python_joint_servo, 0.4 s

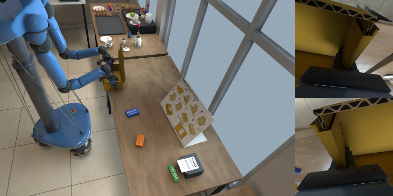R joints -15 2 103 -6 -85 16, 517 -121 804, 36 0 -93, 2 100 0, 14. L joints -15 4 103 -5 -85 13, 527 119 810, 37 -1 -93, 2 100 0, 13. Torso joints 658. Base. Camera 330 -1303 1971, 25 63 -73, 96 -28 9
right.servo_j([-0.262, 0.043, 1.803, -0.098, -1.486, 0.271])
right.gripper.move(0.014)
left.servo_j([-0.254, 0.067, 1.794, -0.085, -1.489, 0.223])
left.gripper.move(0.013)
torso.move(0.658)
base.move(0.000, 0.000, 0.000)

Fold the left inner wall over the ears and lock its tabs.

right.servo_j([-0.259, 0.030, 1.805, -0.096, -1.460, 0.251])
right.gripper.move(0.004)
left.servo_j([-0.250, 0.069, 1.797, -0.084, -1.493, 0.230])
left.gripper.move(0.000)
